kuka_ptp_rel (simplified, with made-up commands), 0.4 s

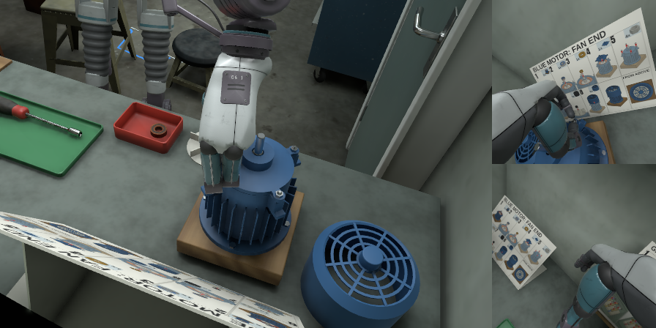R joints 83 37 -62 115 47 -97 64, 682 -70 364, 0 0 -100, 100 0 0, 119, tips 21 -14 152, 30 130 154, 6 130 155. L joints 113 59 -121 105 55 -48 67, 721 326 183, -5 -1 -100, -100 -5 5, 3, tips 25 -42 134, 27 -75 135, 9 -54 87. Torso joints 540. Base. Camera 1102 328 621, -68 6 -73, -4 99 12

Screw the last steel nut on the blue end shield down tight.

R: PTP_REL {A1 0.11, A2 0.09, A3 0.14, A4 0.04, A5 0.08, A6 -0.01, A7 -0.08}
L: PTP_REL {A1 -2.72, A2 -7.18, A3 3.02, A4 0.43, A5 -3.98, A6 -27.27, A7 39.46}
L: GRIP(2.0)
L: SET_middle({middle_x 0.0, middle_y 0.1, middle_z 3.4})
